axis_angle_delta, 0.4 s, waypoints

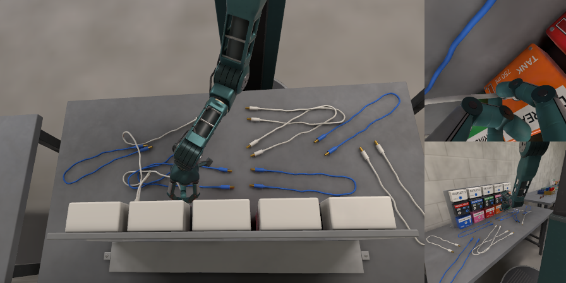R 534 -259 811, 62 -21 -75, 78 15 60, 16, tips 0 29 106, 9 5 148, -8 5 148. Base. Camera 685 -52 1799, -33 -10 -94, 2 99 -11

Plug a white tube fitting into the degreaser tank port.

position: 2.3 0.0 0.0; gripper: 2.1; thumb: 0.0 0.0 -0.1; index: -2.1 -1.2 -1.9; middle: 2.1 -1.2 -1.9
base: 0.0 0.0 0.0
